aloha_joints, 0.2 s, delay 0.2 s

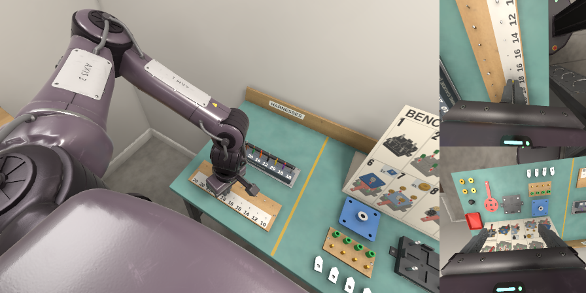R joints -25 140 23 98 -70 42 127, 482 -353 322, 0 0 -100, 0 100 0, 110. L joints 93 46 -124 121 -61 -14 -123, 346 181 21, 0 0 -100, -97 25 0, 3. Torso joints 821. Base. Head 35 54. Camera 115 41 642, 47 33 -81, 57 -82 0
[1.620, 0.801, -2.157, 2.117, -1.069, -0.248, -2.147, 0.03, -0.434, 2.443, 0.406, 1.710, -1.225, 0.729, 2.220, 1.00, 0.821, 0.000, 0.000, 0.000, 0.610, 0.949]

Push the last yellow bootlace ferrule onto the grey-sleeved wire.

[1.748, 0.823, -2.110, 2.202, -1.165, -0.140, -2.072, 0.00, -0.435, 2.441, 0.406, 1.713, -1.223, 0.726, 2.222, 1.00, 0.822, 0.000, 0.000, 0.000, 0.608, 0.949]
